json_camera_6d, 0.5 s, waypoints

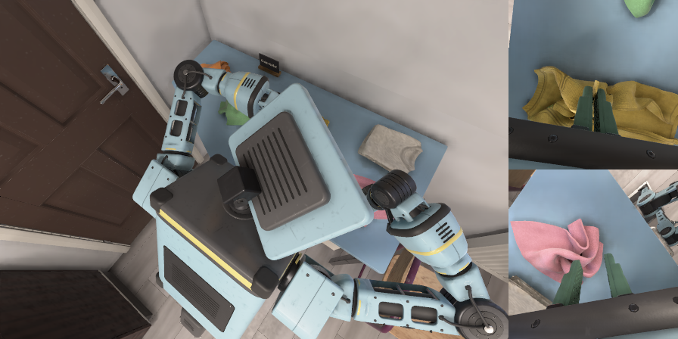R 345 123 752, 11 38 92, -91 41 -6, 31. L 65 -130 918, -11 24 97, 58 -77 26, 5. Base. Camera 1746, -10 -38 -92
{"right": {"position": [0.345, 0.123, 0.752], "rotation": [0.405, 0.829, -0.386, -0.908, 0.414, -0.063], "gripper": 0.031}, "left": {"position": [0.065, -0.130, 0.918], "rotation": [-0.807, -0.588, 0.052, 0.580, -0.773, 0.255], "gripper": 0.005}, "base": [0.000, 0.000, 0.000]}

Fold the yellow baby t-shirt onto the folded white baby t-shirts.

{"right": {"position": [0.345, 0.122, 0.753], "rotation": [0.405, 0.829, -0.386, -0.908, 0.414, -0.063], "gripper": 0.031}, "left": {"position": [0.028, -0.154, 0.932], "rotation": [-0.814, -0.554, 0.173, 0.580, -0.776, 0.249], "gripper": 0.005}, "base": [0.000, 0.000, 0.000]}
